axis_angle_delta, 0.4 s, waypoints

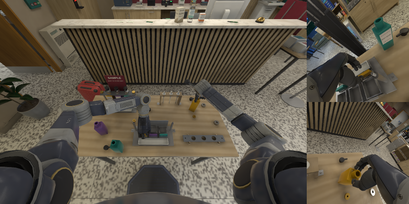R 594 -328 137, 0 0 -100, 71 -71 0, 32, tips 15 23 125, 24 71 125, 6 69 126, -10 40 66, -21 40 60. L 361 70 80, 0 0 -100, 100 2 0, 22, tips 15 -28 125, 24 -66 126, 6 -65 125, -10 -40 66, -21 -39 59. Base. Head 0 52. Camera 110 -1 725, 61 0 -79, 0 -100 0

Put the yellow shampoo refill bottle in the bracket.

right position: 0.0 0.0 -0.3; rotation: -0.40 -0.83 0.39 0.1; gripper: 1.7; thumb: 0.0 0.7 0.0; index: 0.0 -0.8 0.0; middle: 0.0 -0.9 0.0; ring: 0.0 0.0 -0.1; little: 0.0 0.0 0.0
left gripper: 2.3; thumb: 0.0 0.0 0.0; index: 0.0 0.0 0.0; middle: 0.0 -0.1 0.0; ring: 0.0 0.0 0.0; little: 0.0 0.0 0.0
base: 0.0 0.0 0.0
